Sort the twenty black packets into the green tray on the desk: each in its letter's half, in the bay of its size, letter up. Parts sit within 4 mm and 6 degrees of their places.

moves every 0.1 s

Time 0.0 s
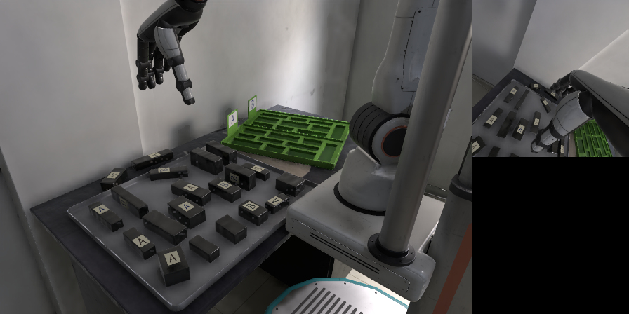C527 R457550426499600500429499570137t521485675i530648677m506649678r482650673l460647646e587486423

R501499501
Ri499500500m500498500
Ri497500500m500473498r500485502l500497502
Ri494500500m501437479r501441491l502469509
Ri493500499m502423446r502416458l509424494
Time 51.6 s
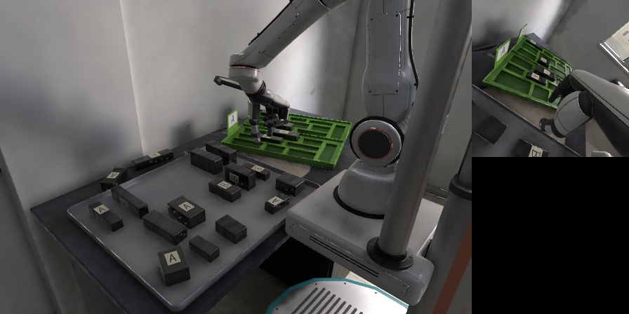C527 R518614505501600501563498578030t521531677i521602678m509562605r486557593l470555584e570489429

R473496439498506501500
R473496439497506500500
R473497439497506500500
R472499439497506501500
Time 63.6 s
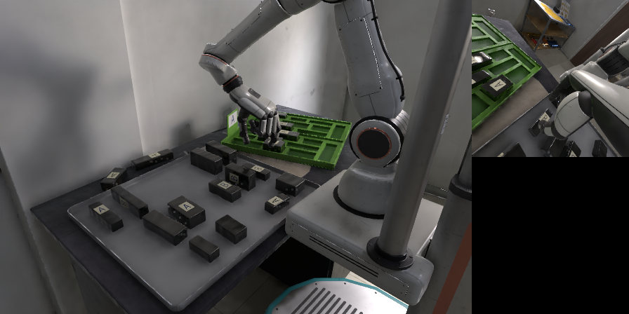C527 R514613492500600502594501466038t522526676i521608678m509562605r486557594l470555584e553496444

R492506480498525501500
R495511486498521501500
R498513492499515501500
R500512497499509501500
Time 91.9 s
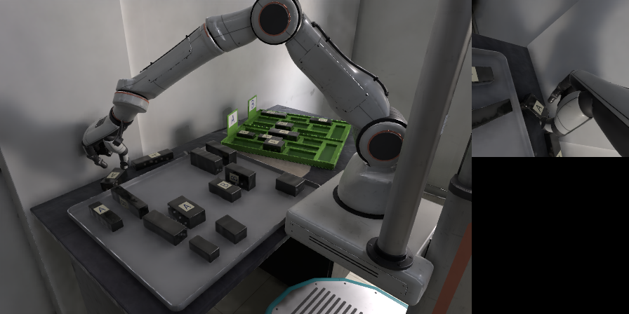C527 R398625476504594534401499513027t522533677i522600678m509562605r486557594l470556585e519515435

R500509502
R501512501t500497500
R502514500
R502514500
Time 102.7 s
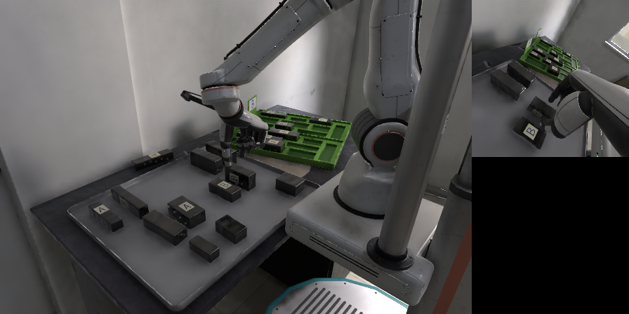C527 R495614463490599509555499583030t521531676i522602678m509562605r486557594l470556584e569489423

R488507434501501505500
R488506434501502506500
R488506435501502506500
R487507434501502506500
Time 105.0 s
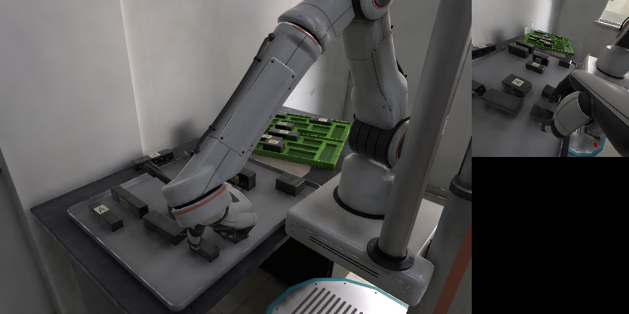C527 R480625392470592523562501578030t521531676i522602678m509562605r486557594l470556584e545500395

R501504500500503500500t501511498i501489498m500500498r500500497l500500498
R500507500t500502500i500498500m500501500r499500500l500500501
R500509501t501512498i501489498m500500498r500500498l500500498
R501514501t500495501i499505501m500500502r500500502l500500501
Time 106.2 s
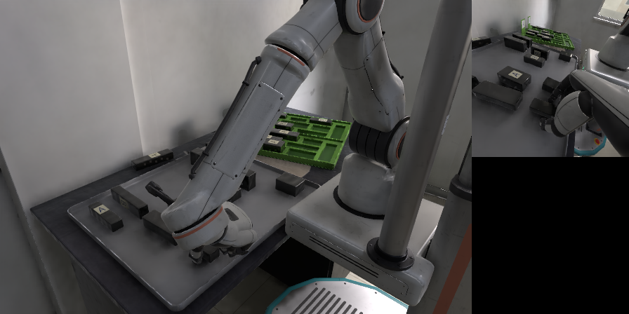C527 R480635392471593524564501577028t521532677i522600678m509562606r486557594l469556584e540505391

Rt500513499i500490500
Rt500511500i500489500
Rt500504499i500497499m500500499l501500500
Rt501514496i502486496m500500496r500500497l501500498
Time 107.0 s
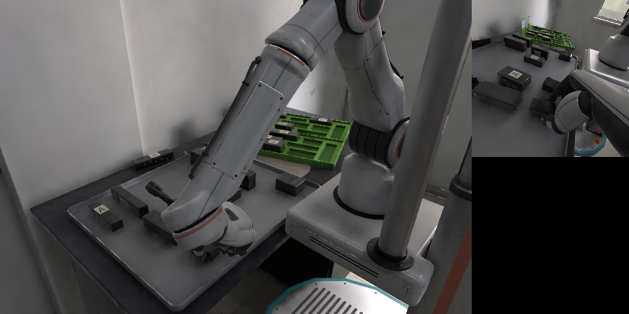C527 R480635392471593524564501577012t521544675i523592677m509562598r486557588l470557579e540505391

R500493501i503465486m500500496r500501496l501501497
R500485501499497498500m500500496r500501496l500501497
R500476501497492496500m500500496r500501496l500501497
R499471504495487493500t504535487i506466487m500500496r500501496l500501497
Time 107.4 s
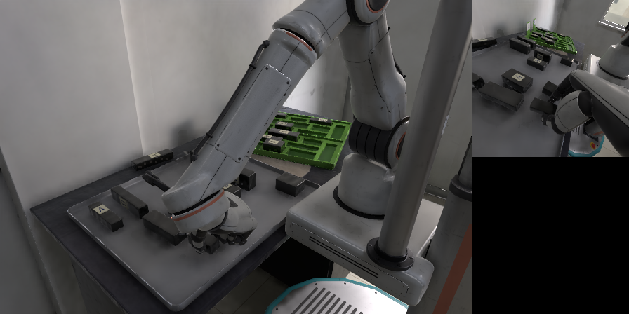C527 R480628392473594518557501582012t521544676i521592677m509562593r486558583l470558575e543501395

R496470508493482490500m500501496r500501496l500501497
R492476513493479487500
R486480517494476486500m500502498r499502498l500501498
R484485521496475485500
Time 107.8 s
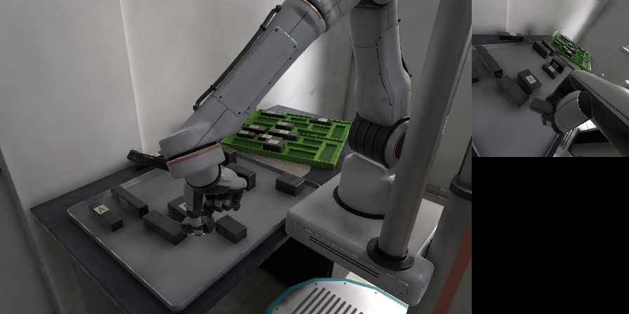C527 R476618397489599502528501596013t521544676i521592677m509563589r486560580l469560572e551495404

R482489522497475485500
R482490522499476485500
R482490522500476485500
R482491521502476485500
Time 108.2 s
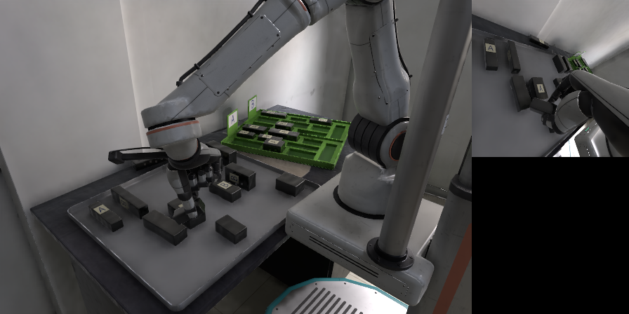C527 R470614406513599500491501600013t521544676i521592677m509564589r486560580l469560572e551495408

R481491520503476485500
R483491519504476485500
R483492519506476486500
R483494519507475487500
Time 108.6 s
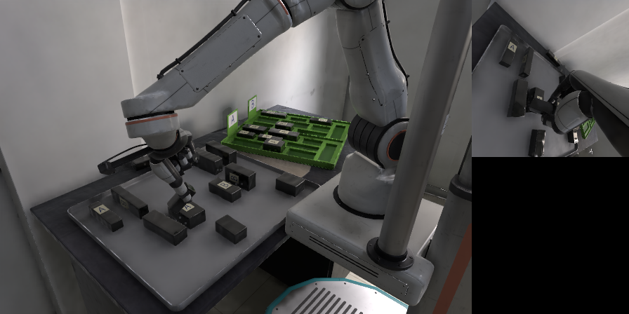C527 R463610416533593516456501590013t521544676i521592677m509564589r486560580l469560572e545497409

R483497518508475487500
R485500518509476489500
R485503518511475489500
R485505518512475490500
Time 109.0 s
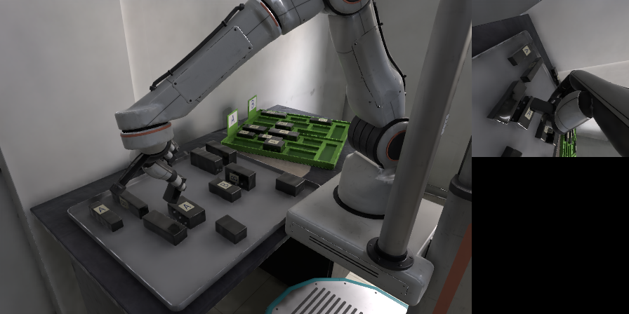C527 R456609425540582542427501568013t521544676i521592677m509564589r486560580l469560572e541499408

R485506518513475491500
R487506519513475492500
R488505519514475494500
R488506519515475495500
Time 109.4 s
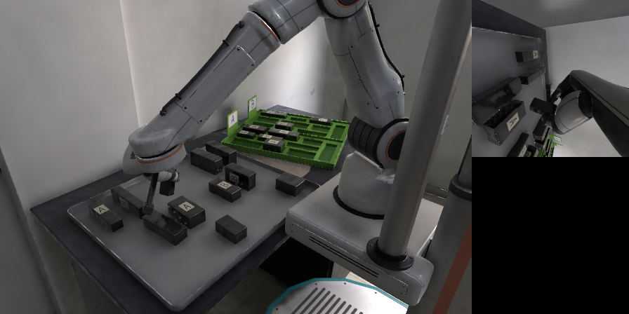C527 R449611435529566570407501538013t521544676i521592677m509564589r486560580l469560572e539500407

R489507518515475496500
R491511517515475498500
R495516513515476500500
R499524508514477500500
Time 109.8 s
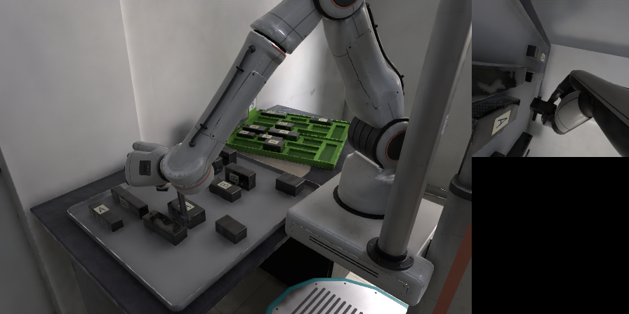C527 R444615442503546589400500503013t521544676i521592677m509564589r486560580l469560572e538501408

R501528503511482501500
R503526500507488501500
R503520499504493501500
R502510499
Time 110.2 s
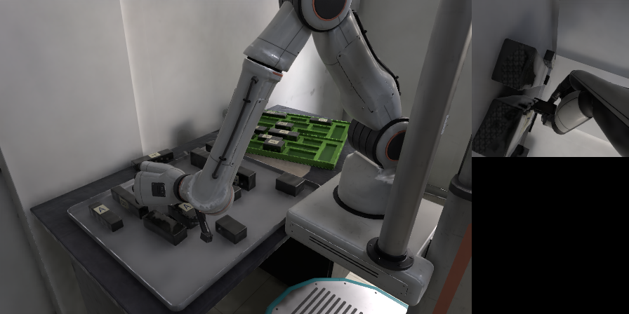C527 R444625443488537592401499488013t521544676i521592677m509564589r486560580l469560572e531505406

R501504500
hold
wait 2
R501500500499500500500
R501502500498500500500
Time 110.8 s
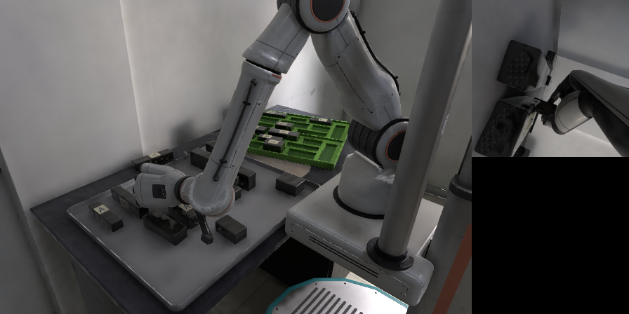C527 R444625443488538592401499488013t521544676i521592677m509564589r486560580l469560572e531506406

R501504501498500499500
R500505501497500499500
R500503501
hold
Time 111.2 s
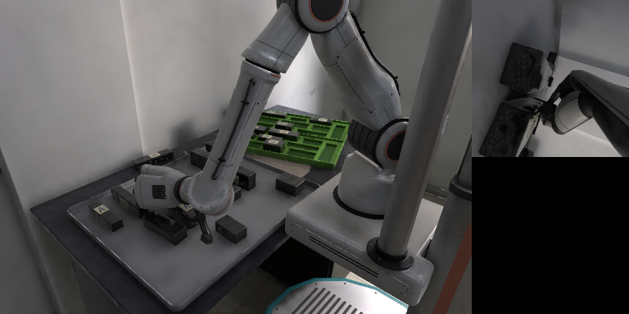C527 R443627443489541591401500488013t521544676i521592677m509564589r486560580l469560572e530506406

hold
Rt503532489i506469489r500501499
R501499500t501515496i502485496r500501500
R501498499t500499500i499500500r500499500
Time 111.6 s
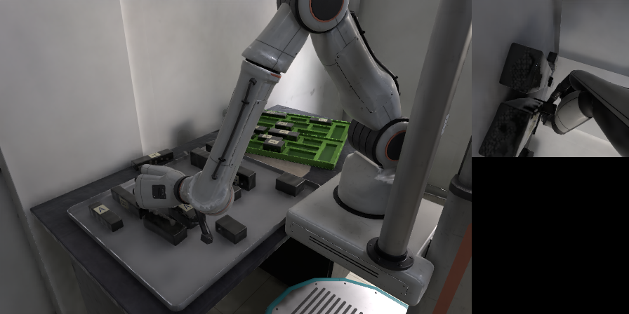C527 R443627443489541590401500488014t521543676i522592678m509564589r486561579l469560572e531506406

Ri499501500r500499500
R501499499t500499500i500502500
R501499499t500499500i500502500
R501496497t500497500i500503500
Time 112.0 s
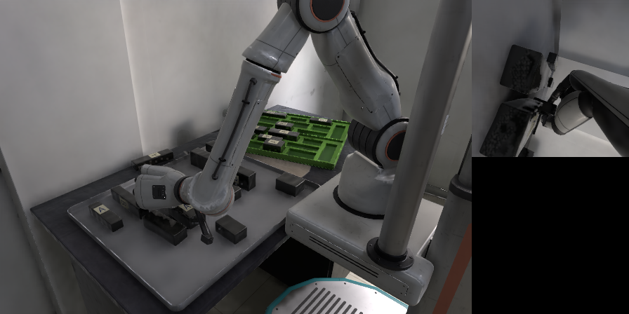C527 R444627442489541590401500488018t521541676i521596678m509564589r486560579l469560572e531506406

R502493494t500491500i500506500m500498507r500497504l501498505
R502488489499500500500t500492500i500505500m500499508r500498509l500498504
R503483486497500500500t500495500i500502500m500500508r500499507l501497508
R502479490492500499500m499500509r500500504l500499505
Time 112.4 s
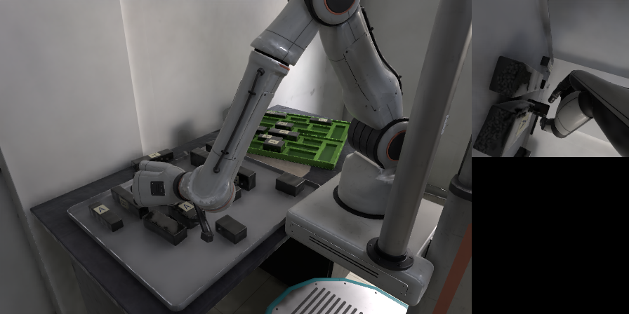C527 R444622437489544589401500487028t521533676i521600678m509563598r486558587l469557579e535503405

R501478496485500498500m499500503r500500503l500500504
R500479505478501497500m500500503r500500503l500500502
R500479511474501497500m500500503r500500503l501500502
R500481514473500497500m500500503r500500503l501500502
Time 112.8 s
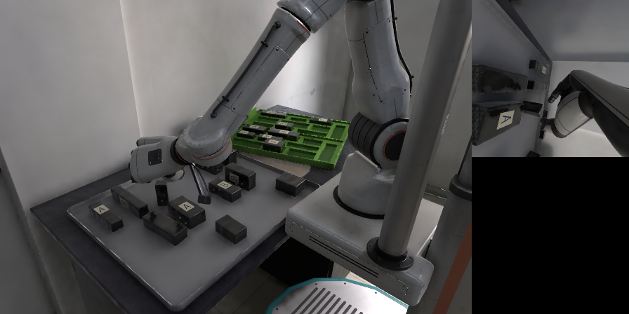C527 R444615438492570571401500488027t521533676i521600678m509562603r486557591l469557582e551494415

R500483514474500497500m500500503r500500503l501500502
R499486512478500498500m500500502r500500503l500499502
R499490508485500499500
R500493505490501499500l500499501
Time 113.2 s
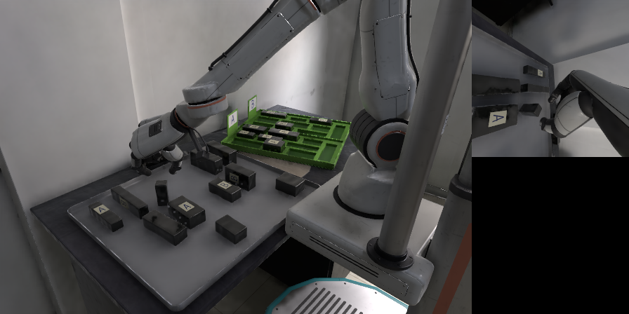C527 R444611442494587549401500487027t521533676i521600678m509562605r486557594l469556584e562490421

R500494505492501499500
R500494506492500500500
R501494506491500500500
R501494506491501499500
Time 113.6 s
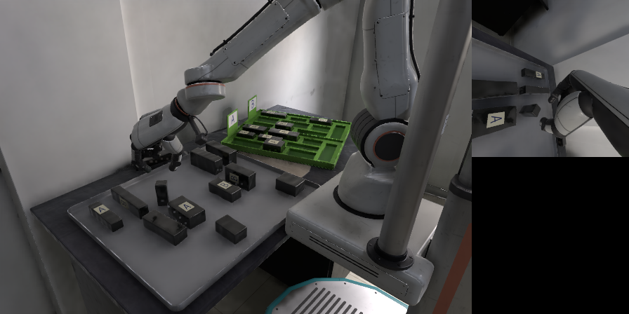C527 R444609443495592538401500488027t521533676i521600678m509562605r486557594l469555585e565490423

R500495505492501499500
R500495504492500499500
R501496505492500499500
R500496505492500499500
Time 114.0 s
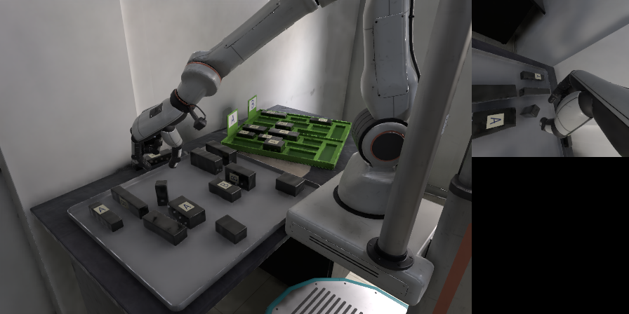C527 R443607445497596527401500488027t521533676i521600678m509562605r486557594l469555585e565490424

R500496505492500499500
R501495505492500499500
R501496504492500500500
R500496504492500500500
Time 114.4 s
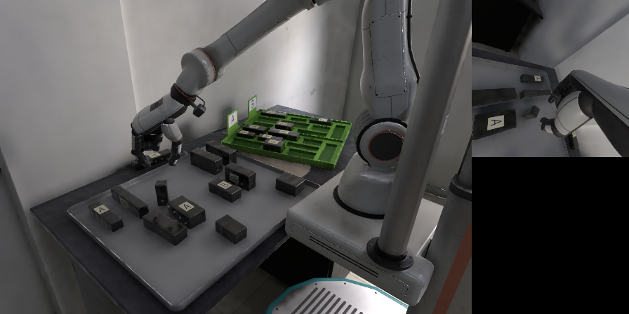C527 R443606446498598518401500488027t521533676i521600678m509562605r486557594l469555585e564490426

R500497507488500499500
R500498510484500498500
R499499512481500498500
R499503514478500497500
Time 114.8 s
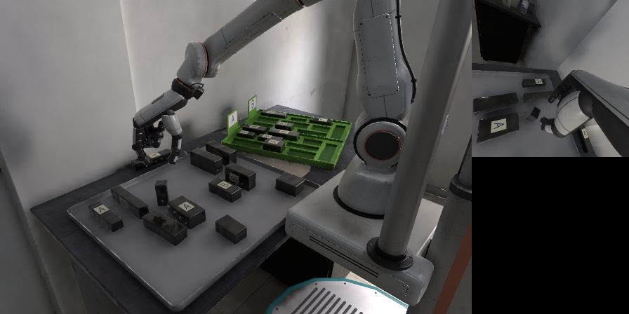C527 R443606449501600493401500487027t521533676i521600678m509562605r486557594l469555585e560491430

R499509517474500497500
R498513520470501497500
R498515520470501497500
R499517520470501497500
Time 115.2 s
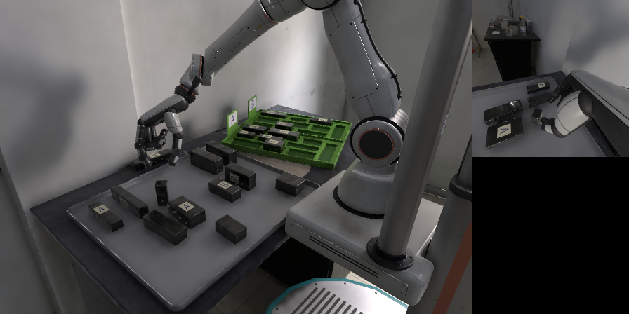C527 R442611455506588453401500487027t521533676i521600678m509562605r486557594l469555585e545499444

R500518518470500497500
R500519516471500496500
R501521513473501496500
R502521507479501497500
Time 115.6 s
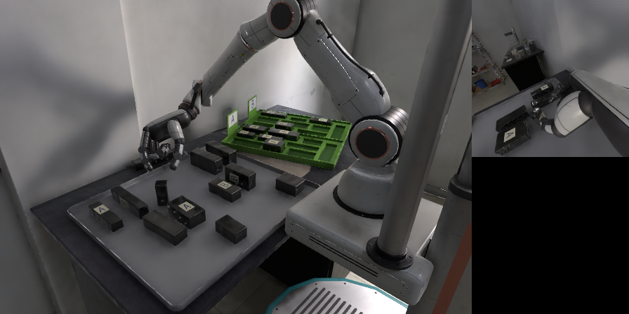C527 R442618459509562422401499488027t521533676i521600678m509562605r486557594l469555585e532516463

R502520501485500498500
R502516497492500499500
R502512496
R502506496
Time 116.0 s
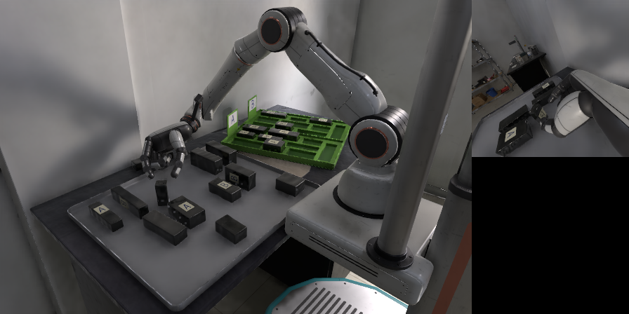C527 R442623458510554416401499488027t521533676i521600678m509562605r486557594l469555585e527525469

R502503498500500499500
hold
R501499500
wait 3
R502499499
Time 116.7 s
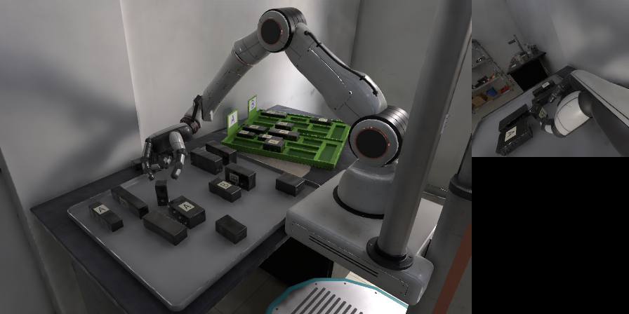C527 R442624458510553416401500488027t521533676i521600678m509562605r486557594l469555585e527525469

hold
hold
R502499497500501501500t501499500i500501500
R503500494500503501500
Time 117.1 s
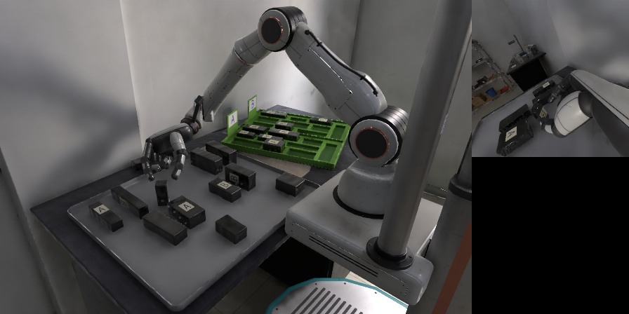C527 R442624457509554416401499489028t521532676i522601678m509562605r486557594l469555585e527524469

R502501492
R502503492
R502506488
R503509484
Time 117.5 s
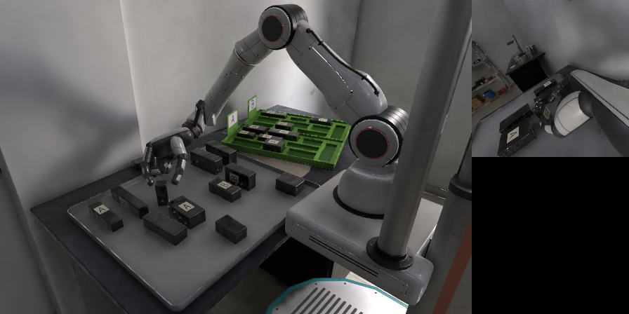C527 R443626452508553416400499490029t522532676i522601678m509562605r486557594l469555585e527523467

R503507486
R502504491
R501502496
hold
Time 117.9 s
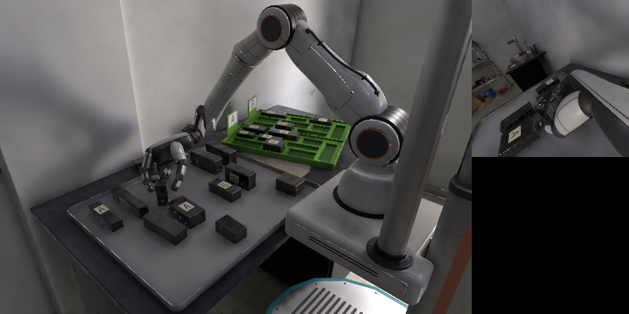C527 R443629449508554416400499490029t522532676i522601678m509562605r486557594l469555585e526523466

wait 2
Rt500504500i500495500
Rt500510500i500490500
Rt500511500i500489500
Rt500505501i500498500
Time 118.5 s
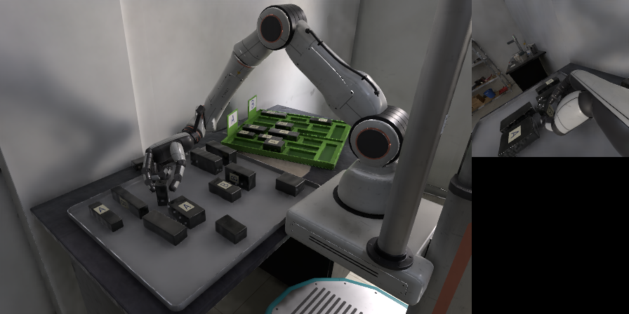C527 R443629449508554416400499490017t522540676i522593678m509562605r486557594l469555585e526523466

Rt500506499i501492498m500500499r500500498l501500499
Rt501519494i503479493m500500496r500500496l501501496
Rt503532488i505466487m500499495r500500496
Rt503534487i505466487m500500495r500500496l501501496
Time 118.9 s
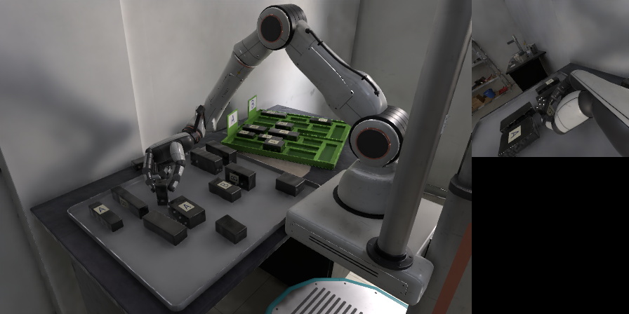C527 R443629449508554416400499490013t522542676i522591677m509562602r486557591l470556581e526523466

R502496501500500499500t504535487i506465486m500500495r500500496l501501497
R503492502m500500496r500500496l501501497
R508485509501500495500m500500496r500501496l500501497
R515479520502500489500m500500496r500501496l500500497
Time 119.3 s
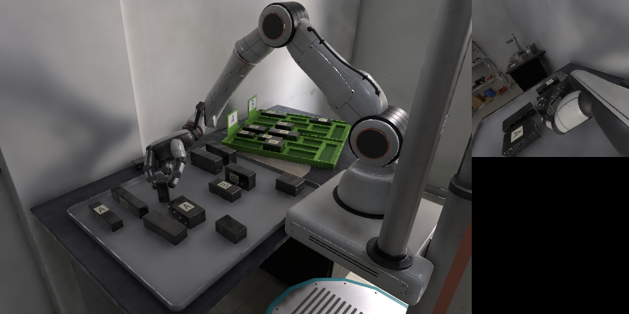C527 R445626451510554416401503490013t522543676i521591677m509562597r486557586l470557577e528521465

R522474532504500484500m500500496r499501496l500501497
R530474541505501479500m500500496r499501496l500501497
R535474549507503475500m500501496l500501497
R536478552508504475500
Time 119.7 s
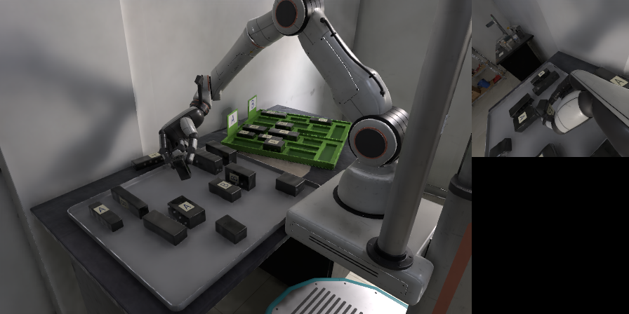C527 R457615468522555419405532496013t522543676i521591677m510562591r486558581l469559574e536514466

R535482553509505476500m500502498r500502498l500501499
R536485554510506477500
R536487555511506478500
R537489555512507478500
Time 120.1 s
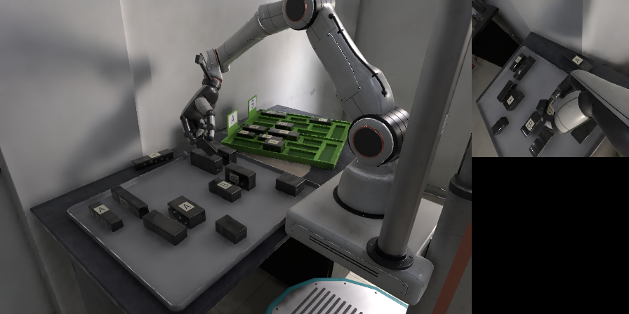C527 R473609491532556424422561512014t522543676i521591677m510564589r486560580l469560573e542512468

R537491555513509479500
R538493555513509481500
R538496555513509482500
R538498555513510482500
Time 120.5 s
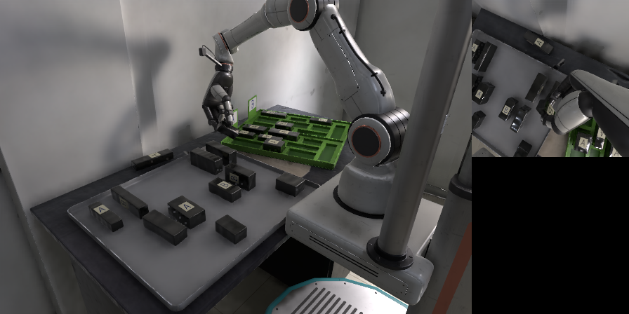C527 R489606515536560429445576536014t522543676i521591677m510564589r486560580l469560572e545513472

R538499554514511483500
R540500555515511484500
R540501553515511485500
R540502553516511485500
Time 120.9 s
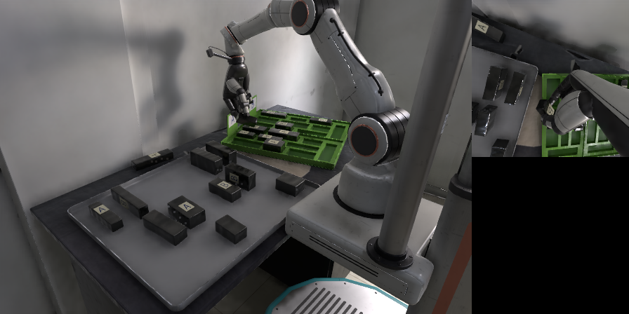C527 R505607539538565434472576559014t522543676i521591677m510564589r486560580l469560572e548516478

R540504552517511486500
R541505552517511487500
R542506552518511488500
R542508550518511488500
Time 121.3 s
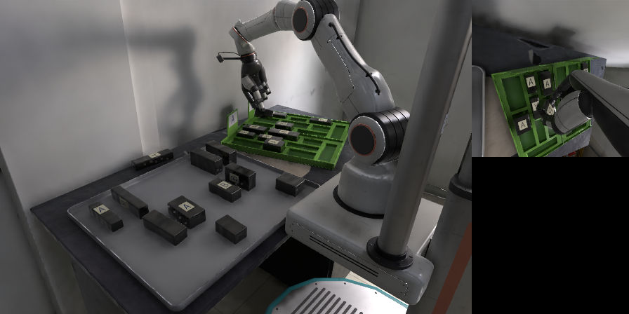C527 R523609562539573444498562579014t522543676i521591677m510564589r486560580l469560572e550521483

R541509548518511489500
R542510549519511489500
R543511548520511490500
R544512547520510490500
